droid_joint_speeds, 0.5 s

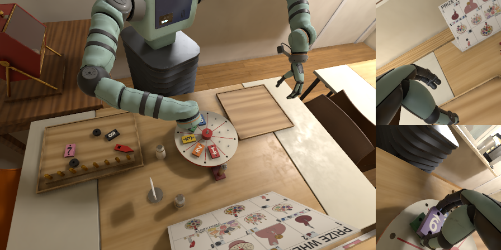R joints 64 56 -61 87 141 -92 -60, 465 -181 100, 0 0 -100, -54 84 0, 48, tips 12 8 104, 19 68 105, 4 69 105. L joints 98 65 -101 87 -87 31 -157, 623 192 192, -7 -29 -96, -97 25 -1, 58, tips 13 -4 105, 18 -75 105, 4 -75 105. Torso joints 215. Base. Camera 765 -479 706, -40 39 -83, 62 78 7

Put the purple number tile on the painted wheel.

[0.23, -0.52, -0.12, -0.43, -0.24, 0.28, 0.23, 0.59, 0.000, 0.000, 0.000, 0.000, 0.000, 0.000, 0.000, 0.000, 0.000, 0.01, 0.00, 0.00, 0.01, -0.01, 0.00, 0.01, 0.27, 0.000, 0.000, 0.000, 0.000, 0.000, 0.000, 0.000, 0.000, 0.000, -0.001, 0.000, 0.000, 0.000]
